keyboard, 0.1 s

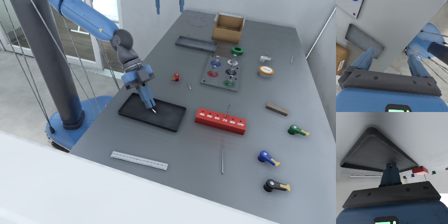R -33 472 524, 44 73 -52, 76 0 65, 3. L 27 309 972, 10 99 -8, -99 9 -14, 94. Camera 497, 4 69 72, 100 -6 0

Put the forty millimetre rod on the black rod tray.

R> x3
